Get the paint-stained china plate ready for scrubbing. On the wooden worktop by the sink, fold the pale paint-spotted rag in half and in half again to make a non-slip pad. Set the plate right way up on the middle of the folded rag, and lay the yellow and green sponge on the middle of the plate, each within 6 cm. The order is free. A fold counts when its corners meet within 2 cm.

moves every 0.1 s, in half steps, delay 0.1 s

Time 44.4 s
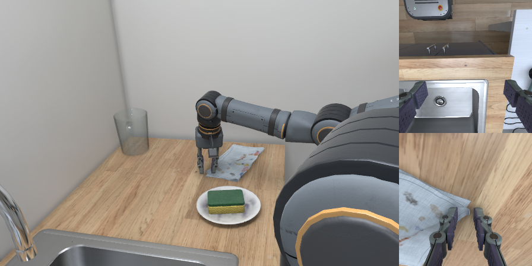C524 R500631482492597521401494492025e576579431 L519577278500600500477500403106e585495238

R504504499500500500488
hold
hold
hold
hold
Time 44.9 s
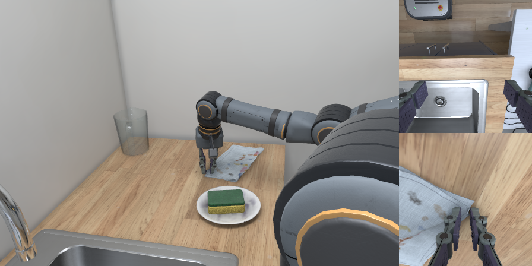C524 R500631482492597522401494492013e576579431 L519577278500600500477500403106e585495238

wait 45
R502502500500500500493
R502502500500500500493
R502502500500500500493
hold
hold
R504500497500500500495
hold
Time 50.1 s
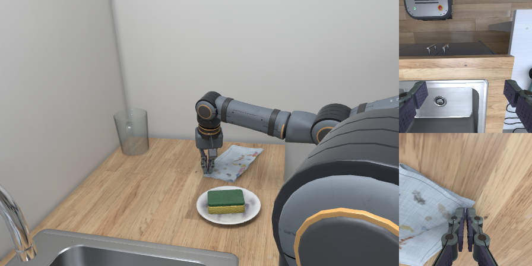C524 R500631482493597522401494492002e576579431 L519577278500600500477500403106e585495238

hold
hold
hold
hold
hold
R504492499
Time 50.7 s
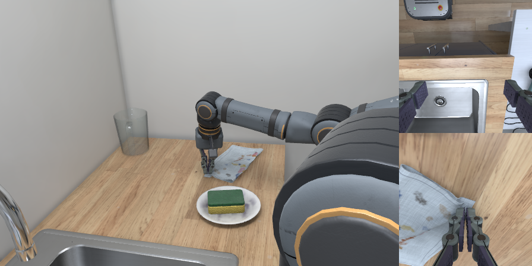C524 R500631482493597522401494492001e576579431 L519577278500600500477500403106e585495238

R508482497501498496500
R513472494505494491500
R516464487510490484500
R522464482513486478500
R524468482512486476500
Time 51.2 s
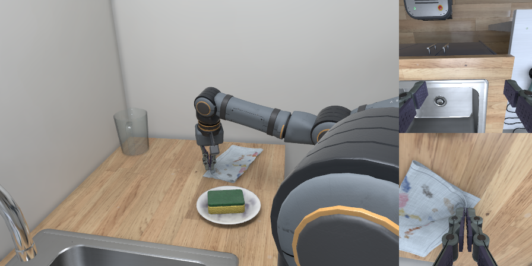C524 R502625480499597526401503486001e576580429 L519577278500600500477500403106e585495238

R522474484511488480500
R517482489508492485500
hold
R506494499501498496500
R504498499
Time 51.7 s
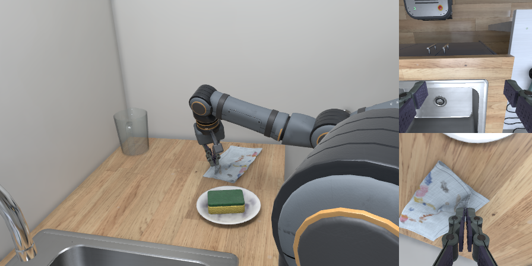C524 R505622478508594532403515480001e574580427 L519578278500600500477500403106e585495238

hold
hold
hold
R524484500499498506500
R547468501496498513500
R565458502493496519500
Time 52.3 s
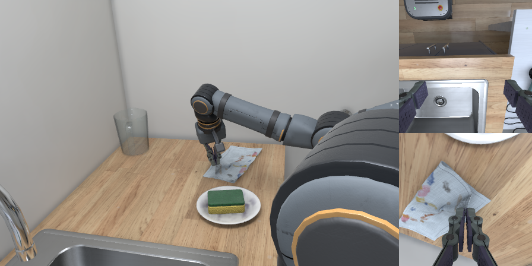C524 R508620478504595531403511479001e579586429 L519578278500600500477500403106e585495238

R573458503489494520500
R578466504485490523500
R576476504483488523500
R571490503483488519500
R565500502484488513500
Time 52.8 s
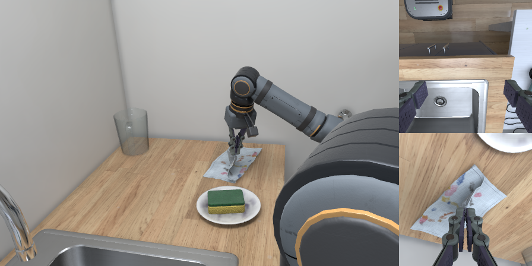C524 R525613479485596522404492472001e603594443 L519577278500600500477500403106e585495238

R551504502487492508500
R535504501491494505500
R518500499
hold
R504498499
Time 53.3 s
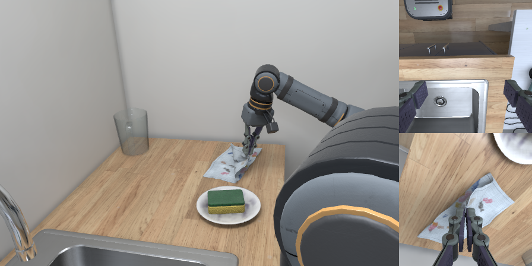C524 R532614479481597515406486469001e615591451 L519577278500600500477500403106e585495238

hold
hold
hold
R481500497505502495500
R458502492509506491500
R441508487514508484500
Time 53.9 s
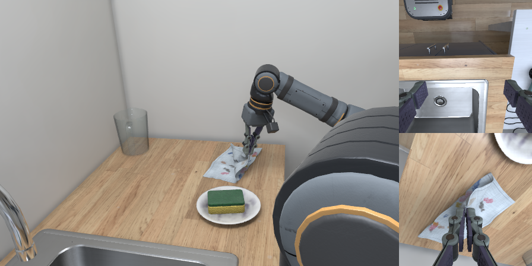C524 R530614479482597516406488470001e609593447 L519577279500600500477500403106e585495238

R435512486517508477500
R437516488520506473500
R444518489519504469500
R450520490520498471500
R454522491520494475500
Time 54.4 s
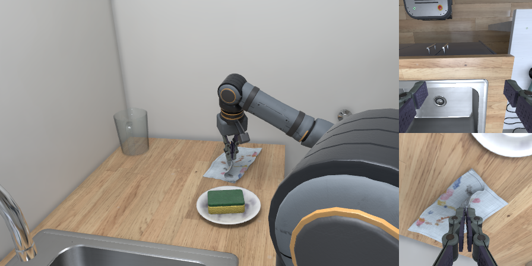C524 R516619477503596528404511475001e584590430 L519578278500600500477500403106e585495238

R458522492519490479500
R465520495518490483500
R475516496512490488500
R484510499509492493500
hold
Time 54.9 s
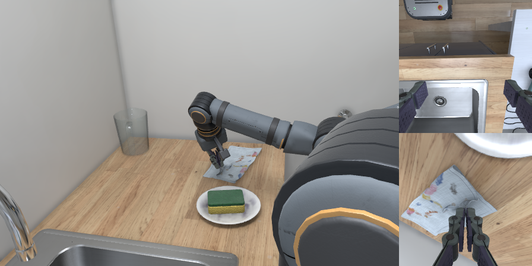C524 R507624476515590540409528471001e574583423 L519578278500600500477500403106e586495238

hold
hold
R492506501502498502500
R482514503504498501500
R474518504506498501500
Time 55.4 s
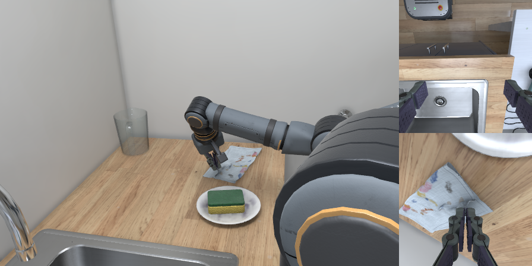C524 R505625476515589543409530470001e572581422 L519577278500600500477500403106e585495238

R474518504507498503500
R476516504507498503500
R480514503505498503500
R486510502
R492506499502498502520
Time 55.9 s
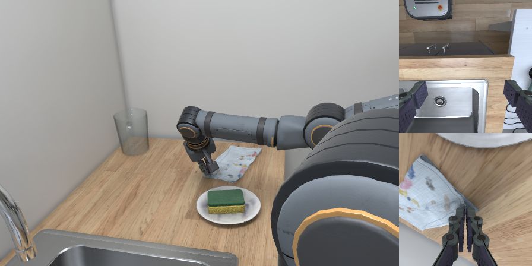C524 R499630477513587547409530470001e567572421 L519578278500600500477500403106e586495238

R498500498
R502496498
hold
hold
R506496501
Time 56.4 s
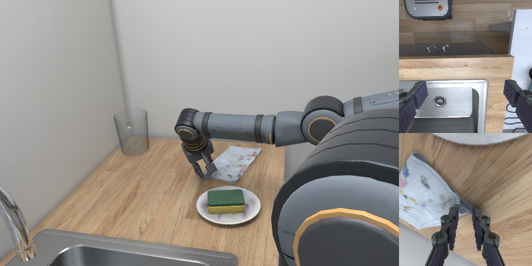C524 R498630477513587548409530470022e566570421 L519578278500600500477500403106e586495238

hold
hold
hold
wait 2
R497500494491502518500
R489502492481502533500
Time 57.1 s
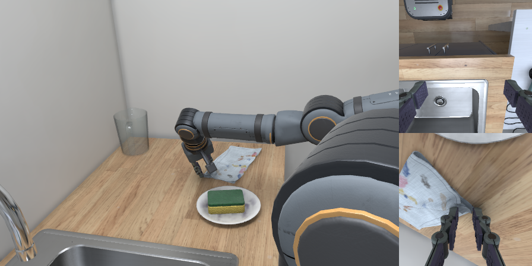C524 R497630477511588546409527470022e567572421 L519578278500600500477500403106e586495238

R486504490476502538500
R485504494477500534500
R489506494484500525500
R493506497
hold
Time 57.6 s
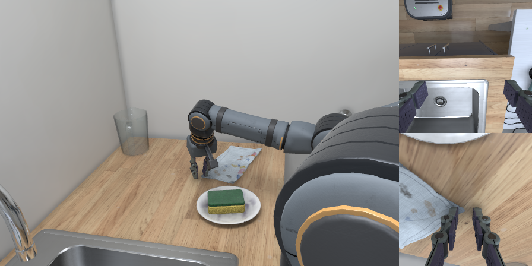C524 R494631476489594533405500469022e575583425 L519577278500600500477500403106e585495238

hold
R502506500
hold
R504506499
hold
R504492499
R504472499498500500505
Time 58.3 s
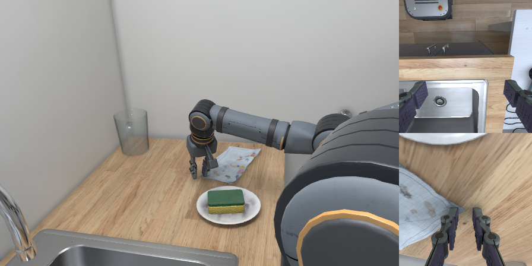C524 R494630476489594533405500469022e575583425 L519578278500600500477500403106e585495238

R514454510500492500500
R530446522500482502500
R555454544498466502500
R576462561498452502500
R591470577498442500500
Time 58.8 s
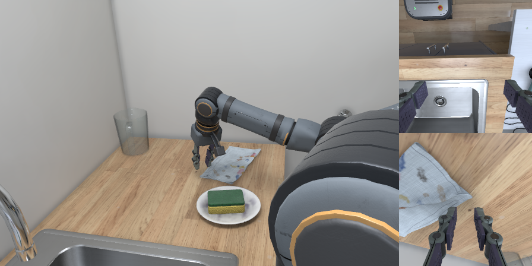C524 R498622479485594531409499459027e580586429 L519578278500600500477500403106e586495238

R598474580498436500500
R598474580498434500500
R595472576498436500500
R579476563498448500500
R560482547498462502500
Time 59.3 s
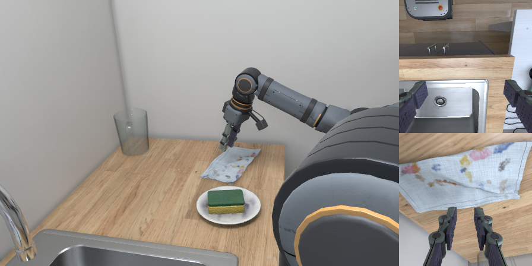C524 R519616497472594519439498421027e604588449 L519577279500600500477500403106e585495238

R535490527498478502500
R516494512500490500500
hold
hold
hold
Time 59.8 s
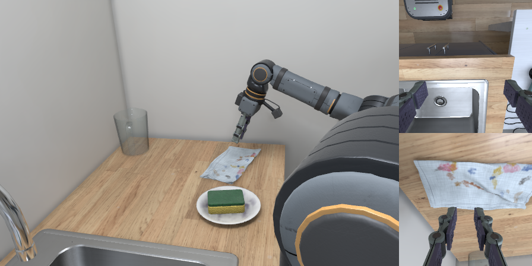C524 R527614503468594513455497411027e612583455 L519577279500600500477500403106e585495238

hold
hold
hold
R501498496
hold
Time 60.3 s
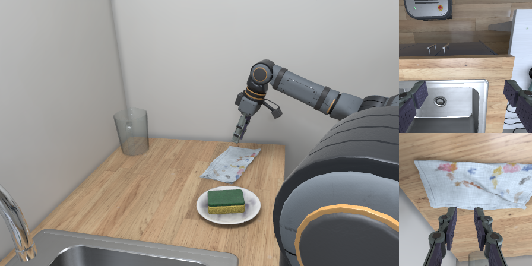C524 R527614503468594513455497411027e612583455 L519577279500600500477500403106e585495238

hold
hold
R512514526497500492500
R521532553494500487500
R527546571491502481500
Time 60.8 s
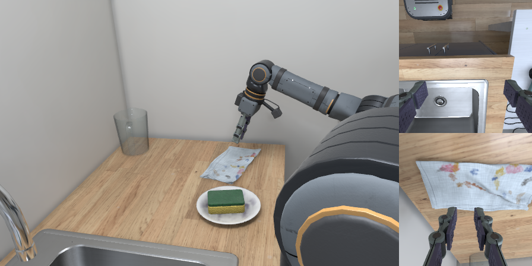C524 R528616508472595511455497411027e608582455 L519577278500600500477500403106e585495238

R527550571491502481500
R525548559492502485500
R521544541496500488500
R516538524
R510530513
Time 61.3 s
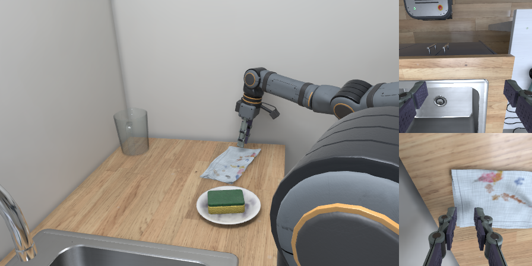C524 R533628520482598505454496411027e595570454 L519577279500600500477500403106e585495238

R507522507
R505514503
R504506499500500500500
hold
hold
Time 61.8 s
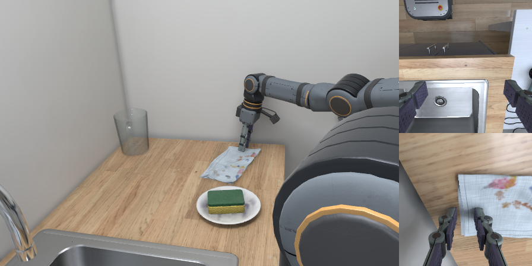C524 R533631521483598505454497411027e593567454 L519577278500600500477500403106e585495238

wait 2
R504500497
R504502497
hold
R502502498500500500494
R501502496
R499502492500500500489
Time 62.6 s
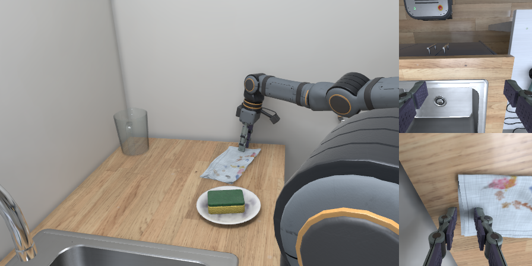C524 R533631521482598506454497411026e593567454 L519577278500600500477500403106e585495238

R500502490
R500502490500500500497
R501502492
R501502492500500500494
R498502488500500500494
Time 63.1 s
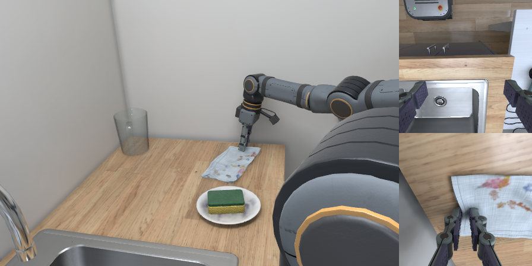C524 R533631520482598506454497411011e594570453 L519577278500600500477500403106e585495238

R498502486
R498502488
hold
hold
hold
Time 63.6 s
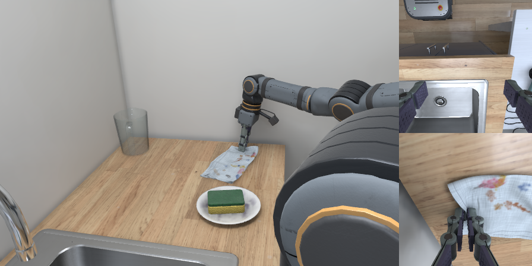C524 R532631519482598506454497411005e595572453 L519577278500600500477500403106e585495238

R496472485504500497500
R487444470507500495500
R478422453511500494495
R475420441515500492500
R469428430522500488500
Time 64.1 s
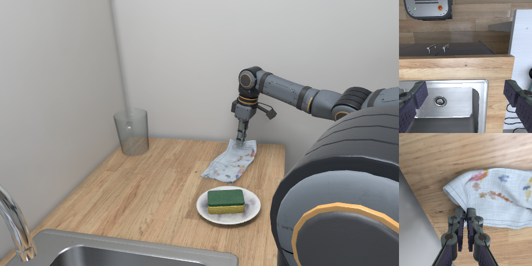C524 R528620512486598512454504411003e597578452 L519577279500600500477500403106e585495238

R466442422530500483500
R461460417539500480500
R458476413547500474500
R456494414552500472500
R456508412554502471500
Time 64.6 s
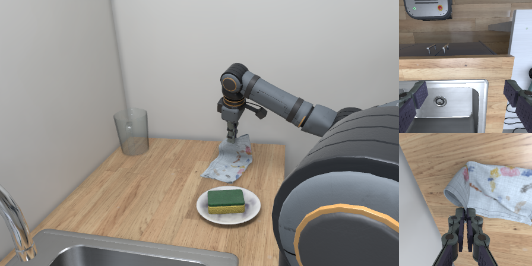C524 R519612494502591542458539418002e587588437 L519577278500600500477500403106e585495238

R458524415554502471500
R463538419553500474500
R466548426547500476500
R470552436539498480500
R476548451528498485500
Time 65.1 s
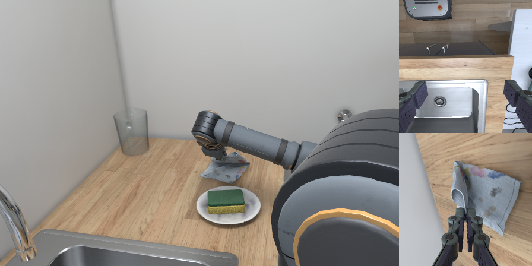C524 R510621476519566573469574441002e577594412 L519578278500600500477500403106e585495238

R485542466519498491500
R493532481512498496500
R498522488506500497500
R501510496502500500500
hold
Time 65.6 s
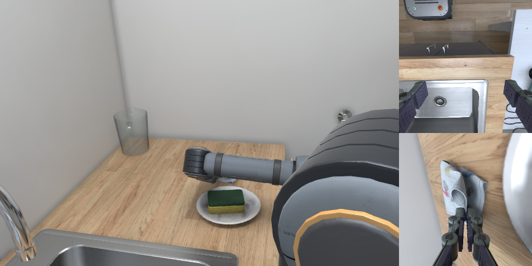C524 R507629471521557579473581448002e575592407 L519577278500600500477500403106e586495238

hold
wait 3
R505498503
hold
hold
hold
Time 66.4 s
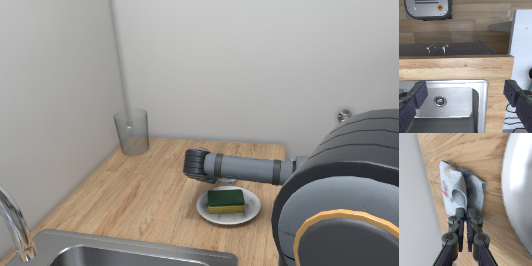C524 R507629471521558579473581448002e575592407 L519578278500600500477500403106e585495238

R502494500
R502492500502500500519
R502492500
hold
hold
hold
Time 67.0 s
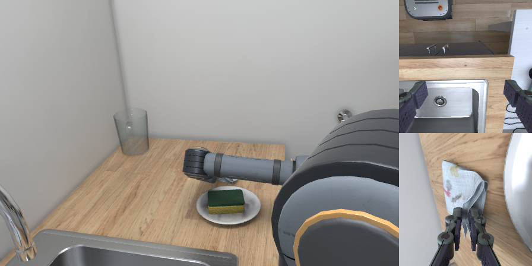C524 R507628471521557579473582449021e575592407 L519578278500600500477500403106e585495238

hold
R502496500
R499492492
R495486483
R490478475
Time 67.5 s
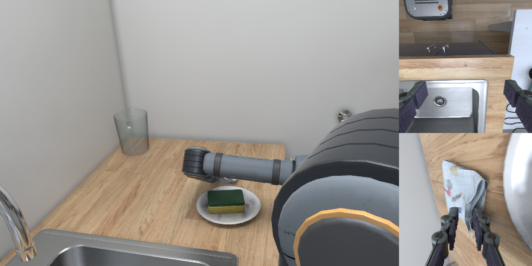C524 R507627470521557579473582449021e574592407 L519578278500600500477500403106e585495238

R490468473
R493458479
R496454486
R499458496
R502468500
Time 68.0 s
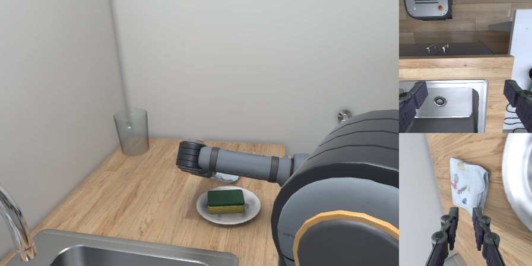C524 R504618465521557579473582449021e572590404 L519578278500600500477500403106e585495238

R504482501
hold
hold
hold
R522502497498482498497
R541502492496466499500
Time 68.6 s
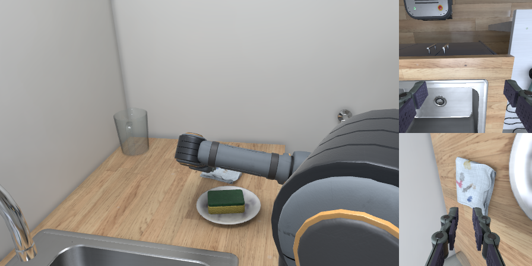C524 R504616465521557580473582449021e574592404 L519578278500600500477500403106e585495238

R560504484498452498500
R573504476502440498500
R582506467506430497500
R584506454512424496500
R582504445516422498500
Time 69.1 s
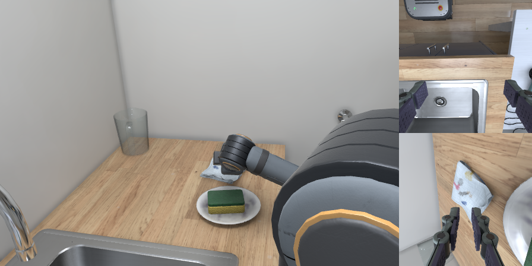C524 R519618460485557581500581442018e605616395 L519577278500600500477500403106e585495238

R579504435520422499500
R574502428520420501500
R570502416521420503500
R569502408519420505500
R564502405516424510500
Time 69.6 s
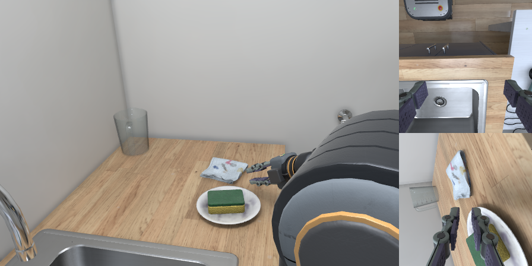C524 R534619445442547566528588462018e641620388 L519578278500600500477500403106e585495238

R560502406512430512500
R546502420506444511500
R533502440503460508500
R515500467501476504500
R506500485
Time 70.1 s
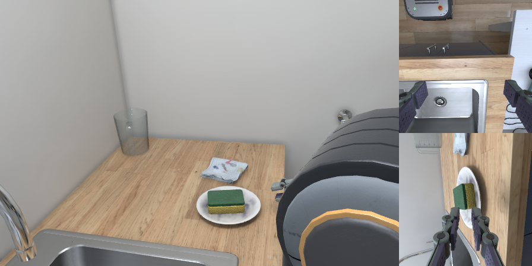C524 R547619426413537533534593487018e678604406 L519577278500600500477500403106e585495238

hold
hold
hold
hold
hold
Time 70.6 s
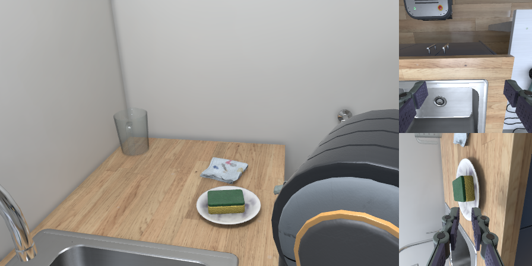C524 R547619424412536531535593488018e678603408 L519578278500600500477500403106e585495238

hold
R500500500
hold
hold
hold
hold
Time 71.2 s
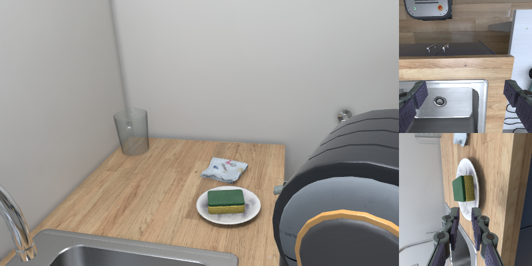C524 R546619424412536530534593488018e678603407 L519578278500600500477500403106e585495238

R496514503
R489530506
R483542507
R481544507
R479538509
R479532509
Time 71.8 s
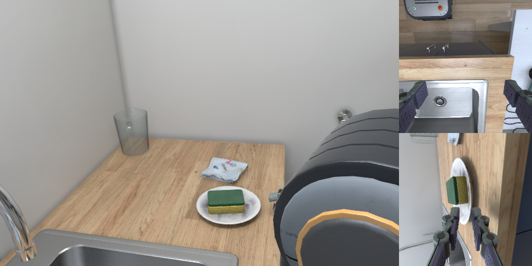C524 R543627426412536531534593488018e673608401 L519578278500600500477500403106e585495238

R479520509
R481510509
R481504509
R481502507
R483500507
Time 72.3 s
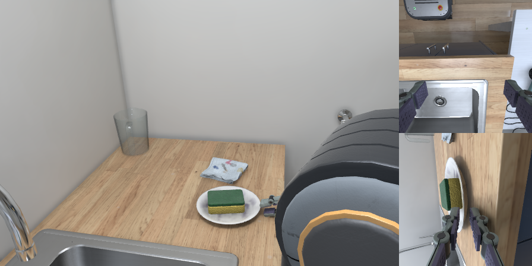C524 R538631427412536530534593488018e668611401 L519578278500600500477500403106e585495238

R485498506
R489498506
R493500505500500500482
R496502503
R500506502
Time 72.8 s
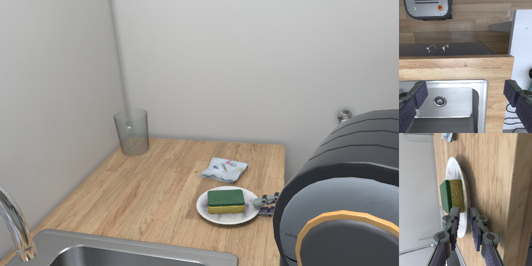C524 R534631429412537530535593488016e665613402 L519578278500600500477500403106e585495238

R502506500
R506506499
hold
hold
R504504501
